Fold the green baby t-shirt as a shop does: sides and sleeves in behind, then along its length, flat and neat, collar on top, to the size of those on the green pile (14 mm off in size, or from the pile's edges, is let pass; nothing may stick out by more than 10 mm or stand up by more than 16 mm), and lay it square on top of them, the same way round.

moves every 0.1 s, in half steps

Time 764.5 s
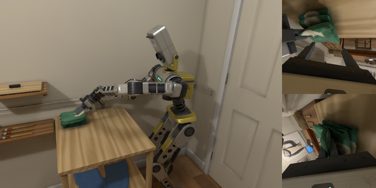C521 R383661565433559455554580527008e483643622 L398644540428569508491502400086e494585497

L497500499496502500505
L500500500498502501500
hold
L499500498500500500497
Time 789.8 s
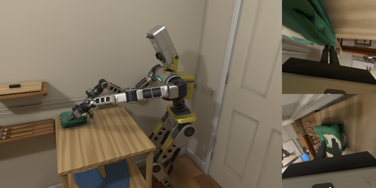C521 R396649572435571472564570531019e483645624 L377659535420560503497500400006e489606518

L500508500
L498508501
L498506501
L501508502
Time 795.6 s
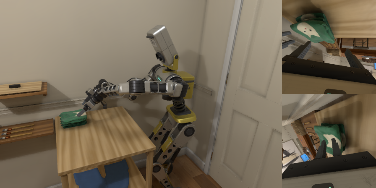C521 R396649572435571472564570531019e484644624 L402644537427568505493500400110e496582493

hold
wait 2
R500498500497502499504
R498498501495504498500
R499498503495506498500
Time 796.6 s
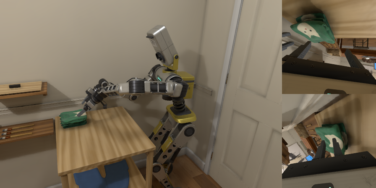C521 R396648573435570471567571521023e484645622 L402644537427568505493500400110e496582493

R498494505487516495500
R496494506485516496503
R498494505482516495500
R498492505482518495504
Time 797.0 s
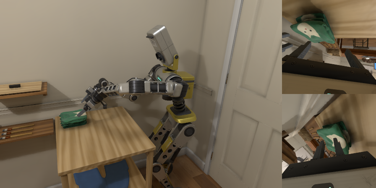C521 R395647574434570472572570505029e485645620 L402644537427568505493500400110e496582493

R498492505484520494500
R496492506482520493503
R496492506480520493500
R496492506482522493503
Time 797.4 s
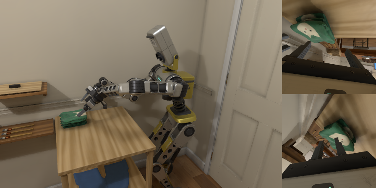C521 R394645575433569472574564482036e486645617 L402644537427568505493500400110e496582493

R496492506482522493500
R496490506480522493504
R497492508480522493500
R499492507480520493503
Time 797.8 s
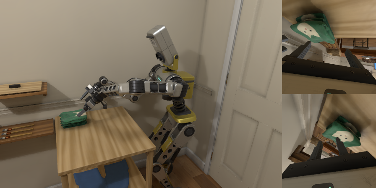C521 R394643577432568472573556460043e487645614 L402644537427568505493500400110e496582493

R497492508482520493500
R496492506482522493503e500498491
R496492506482522493500
R496492506482520495503
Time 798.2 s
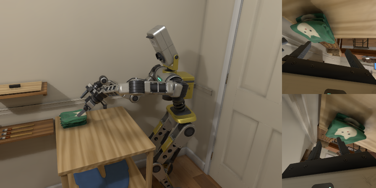C521 R393641578432568473567545441049e487645611 L402644537427568505493500400110e496583493

R498492505482518495500
R498492505482518495503
R498492505484518494500
R496494506485518496500
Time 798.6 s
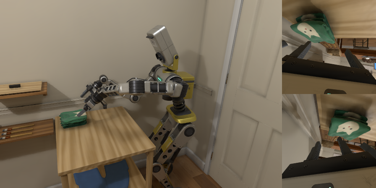C521 R392639579431567474560533427055e488644608 L402644537427568505493500400110e496582493

R497494503485516496500
R498494505487514495504
R498494505489512496500
R499496503490510498500
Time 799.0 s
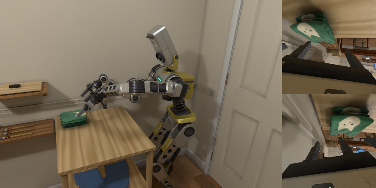C521 R392638580430567475553524419059e488643606 L402644537427568505493500400110e496582493

R499496503492508497500
R499498503495506498500
R499498503496506500500
R500500500497504499504
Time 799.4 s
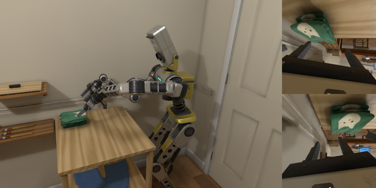C521 R392638581430567475548519414059e488642605 L402644537427568505493500400110e496582493

R500500500
R500500500500500500497
hold
hold
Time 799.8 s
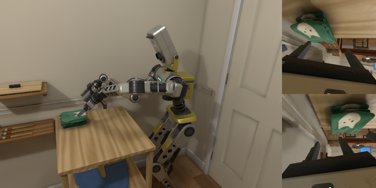C521 R392638581430567476547518414060e489642605 L402644537427568505493500400110e496582493

hold
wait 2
R496498500503496503500
R492498497510488509500
R488496497518482516500e501504506
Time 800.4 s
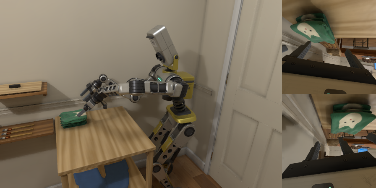C521 R390637581428565475551525418060e488642606 L402644537427568505493500400110e496582493

R483496496525476522500e503506503
R481494495531470526500e504506505
R478492494538466532500e503508507
R477490492541466535500e505508507
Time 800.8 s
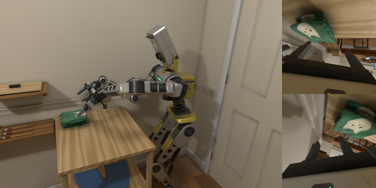C521 R386636579421555473559555441060e489644607 L402644537427568505493500400110e496583493

R479490492544466537500e505508507
R480488493545468539500e506510508
R481488495547470538500e506510508
R483488496546474537500e505508507
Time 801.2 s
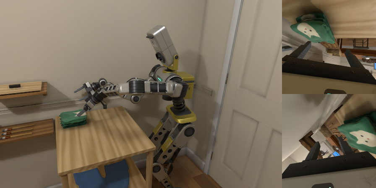C521 R381633578414542471548585480060e490645609 L402644537427568505493500400110e496583493

R486490497540478533500e505506507
R488492498536482528500e504506505
R490492498530486524500e502506506
R495494498521490517500e502504504
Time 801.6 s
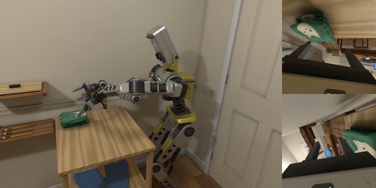C521 R379631578411533469533594507060e490647610 L402644537427568505493500400110e496583493

R497496499513494510500
hold
hold
R498500501498500501505 L498502496501498502500
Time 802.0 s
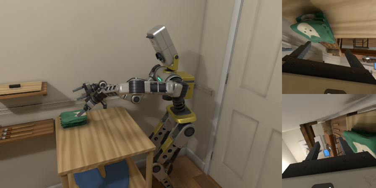C521 R379631578410531469528595513062e490647610 L402644537427568505494500400110e496582493

R499502503498500501508 L499502492502496504500
R499506503 L500504485501494506500
R498506501499500503508 L500506480500492509500
R496508502499498503500 L499506477498490512500
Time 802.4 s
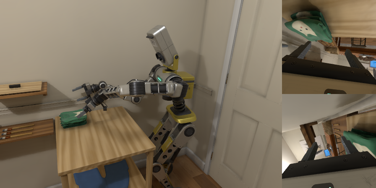C521 R378632578410529468527596512076e491648611 L402645533423564501499500400110e497584491

R497510503499498503509 L497506473499488513500
R497512503497498503500 L495508469498488516500
R497512503497498503509 L497512468499486518500
R495512504497498503500 L497510468500486520500
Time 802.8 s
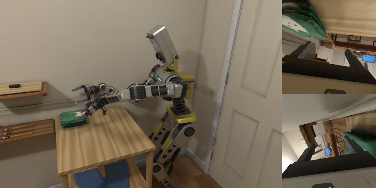C521 R378634579410527467525596511094e491649613 L401647527417555494508500400110e498589488

R495514504497498503508 L495510469499486518500
R495514504497498503500 L494512472499486518500
R497514503499498503506 L493512475496486517500
R496514502499498503500 L493512479496488515500
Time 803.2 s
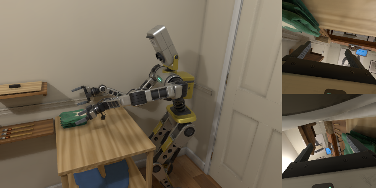C521 R377638580410524465522597510108e492650615 L400649520411542483519500402110e498596487

R496514502 L493512483497490514500
R497514503498498501500 L493514488497490512500
R498512501499498503500 L490514491497490512500
R500512500499500503500 L488514492495490513500
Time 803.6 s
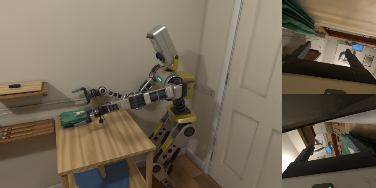C521 R376641580410522463520598509108e492651617 L398652518409533475527500404110e497602489

R502512499 L491518493495490513500
R500514500 L491520493497490512500
R500516500 L491518493497492512500
R500516500 L490518491495492513500
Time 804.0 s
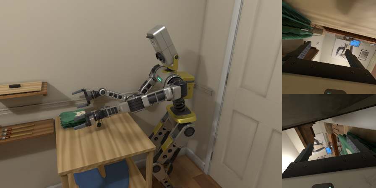C521 R376644580409522464520598509108e493652617 L395656516408523468533500406110e496608495

R502516499499500503500 L491518493495492513500
R501514502 L491518495496492511500
R501512502 L493516494496492511500
R500512500 L496514495497494508500
